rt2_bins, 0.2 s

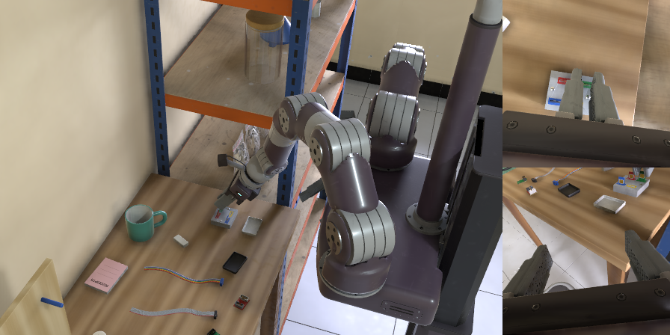R 208 -196 850, 65 67 -36, 72 -69 1, 94. L 448 -142 845, 57 1 -82, 0 -100 -1, 14. Camera 19 1030 2032, 22 -73 -65, -95 -31 3

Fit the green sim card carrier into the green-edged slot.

0 128 128 128 128 128 128 0 128 128 128 128 128 128 232
